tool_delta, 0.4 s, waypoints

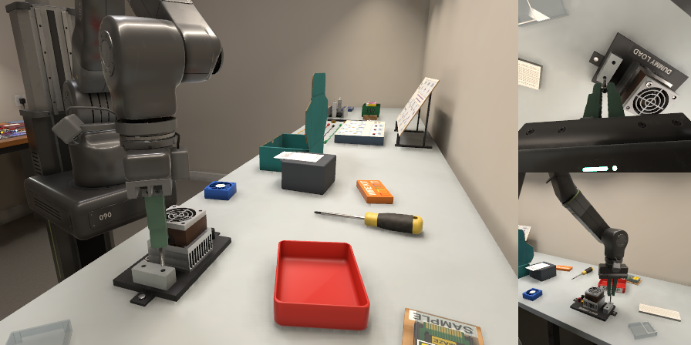R -133 204 397, 0 100 0, -23 0 97, 8. Camera 1089, 0 29 96, 100 1 0

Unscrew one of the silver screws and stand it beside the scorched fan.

R500500504500500501492
